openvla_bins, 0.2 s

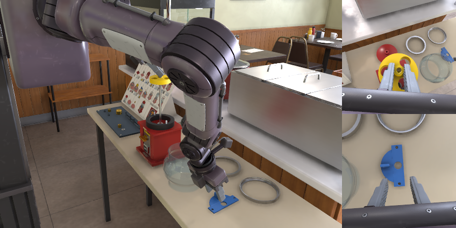R 131 233 868, 32 75 58, 58 32 -75, 41. L -41 -150 1066, 63 69 35, 7 39 -92, 17. Base. Camera 618, 1 -92 -39

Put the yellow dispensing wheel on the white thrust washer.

128 128 128 128 128 128 95 128 132 129 128 128 128 1 128 128 128
